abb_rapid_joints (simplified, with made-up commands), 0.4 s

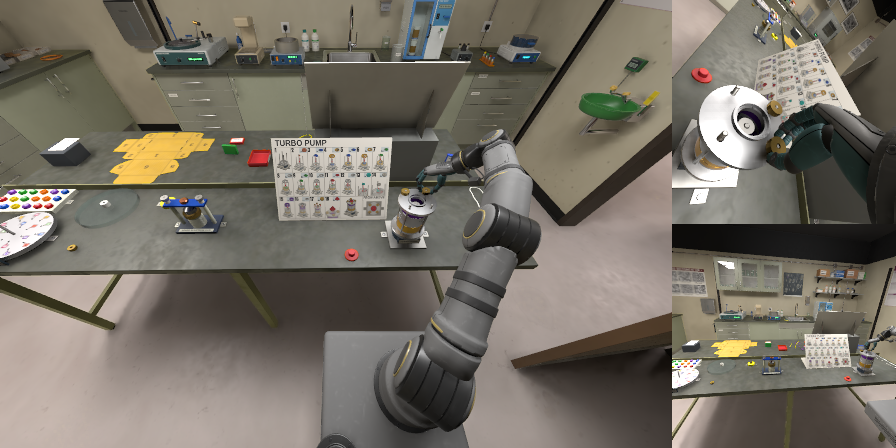R joints 34 49 14 49 29 81 -91, 575 -138 198, 2 5 -100, 47 88 5, 20, tips 13 23 104, 20 55 105, 5 55 105. Torso joints 569. Base. Head 0 50. Camera 17 158 687, 64 0 -77, 0 -100 0
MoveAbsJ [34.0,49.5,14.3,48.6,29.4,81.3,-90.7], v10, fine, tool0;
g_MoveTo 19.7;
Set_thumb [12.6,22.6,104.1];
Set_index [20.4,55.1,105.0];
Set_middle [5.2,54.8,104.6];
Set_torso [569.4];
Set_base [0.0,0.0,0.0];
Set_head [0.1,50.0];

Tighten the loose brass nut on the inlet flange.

MoveAbsJ [24.8,23.3,3.3,89.0,29.8,35.8,-48.8], v500, fine, tool0;
g_MoveTo 4.9;
Set_thumb [14.0,35.4,100.6];
Set_index [19.3,49.6,103.5];
Set_middle [5.0,51.6,103.5];
